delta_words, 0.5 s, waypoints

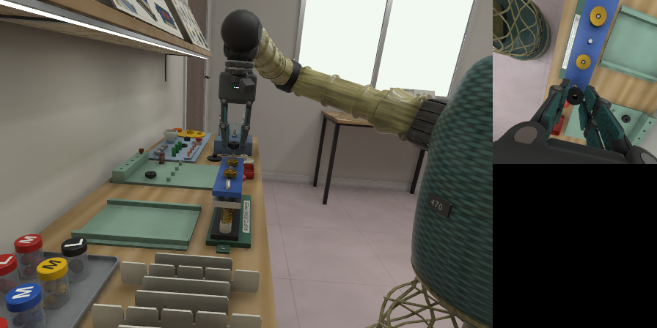R -17 154 684, -1 100 1, -100 -1 1, 27. Base. Camera 315, 2 30 95, 100 -7 0

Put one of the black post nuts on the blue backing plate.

R right 2 down 6 near 3 tipaway 0 close 4 B500500500
